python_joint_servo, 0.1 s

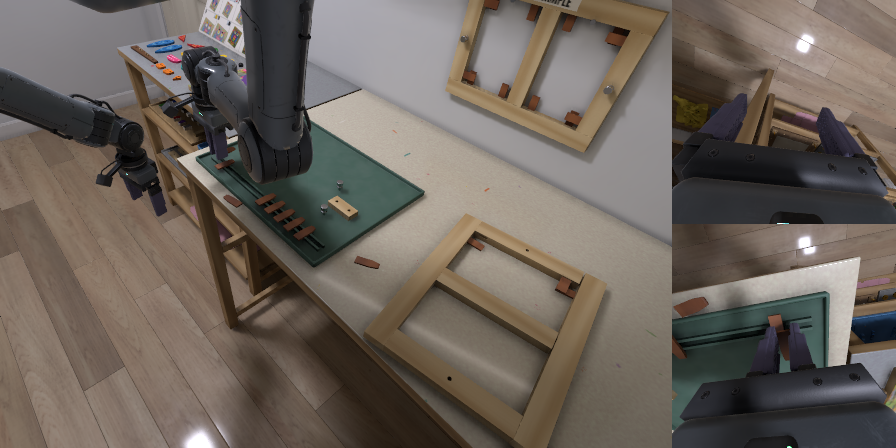R joints 0 0 -65 92 -8 -92 84, 199 117 851, 0 0 -100, 20 98 0, 18. L joints -47 -7 10 97 -4 -49 -9, 61 270 694, 0 0 -100, 0 100 0, 94. Torso joints 571. Base. Camera -306 -559 1395, 61 38 -69, 58 -81 6
right.servo_j([-0.002, -0.008, -1.127, 1.610, -0.134, -1.613, 1.458])
right.gripper.move(0.018)
left.servo_j([-0.823, -0.120, 0.175, 1.690, -0.074, -0.860, -0.150])
left.gripper.move(0.094)
torso.move(0.571)
base.move(0.000, 0.000, 0.000)

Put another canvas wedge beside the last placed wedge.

right.servo_j([-0.064, 0.088, -1.022, 1.737, -0.163, -1.626, 1.375])
right.gripper.move(0.017)
left.servo_j([-0.823, -0.120, 0.174, 1.690, -0.072, -0.860, -0.151])
